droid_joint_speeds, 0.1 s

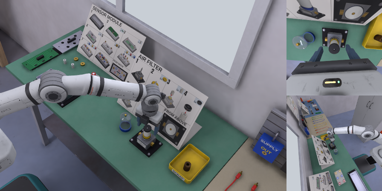R joints 37 60 48 0 72 131, 645 -434 127, 0 1 -100, 22 -98 -1, 76. Torso joints 547. Camera 16 -963 1266, 49 45 -75, 71 -70 5

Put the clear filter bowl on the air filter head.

[-0.06, -0.22, 0.18, -0.01, 0.05, -0.64, 0.31, 0.000]
